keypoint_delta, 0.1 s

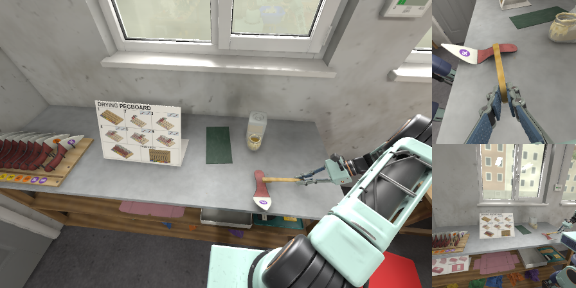R 385 716 407, -76 65 9, 4 -8 100, 13. Base. Head 6 49. Camera 762, 0 75 66, 100 0 0

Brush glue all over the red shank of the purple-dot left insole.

R464499502501499504500500495 B500500500 E499500
